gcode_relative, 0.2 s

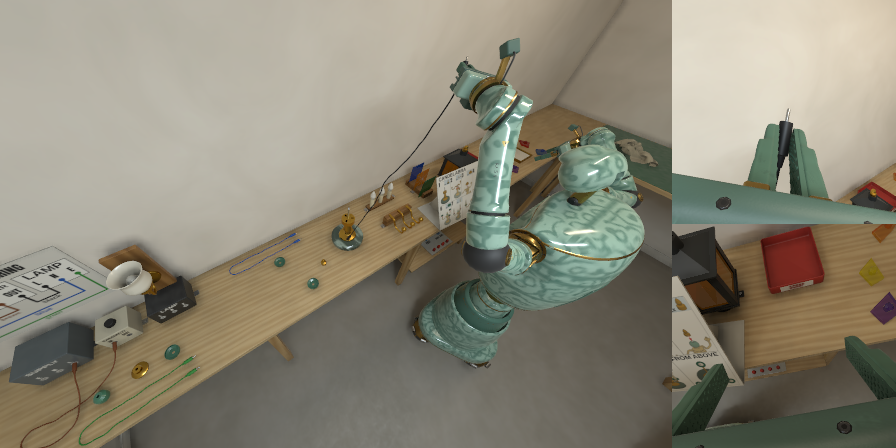R 336 -555 306, 64 1 -77, 1 -100 -1, 110. L 428 291 828, 85 -53 3, -51 -83 -24, 12. Base. Camera 46 922 1048, 53 -34 -78, -55 -84 -1

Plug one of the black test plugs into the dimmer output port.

T2 G91 G1 X0.0 Y0.0 Z0.0 A0.0 B0.0 C0.0 S0.4
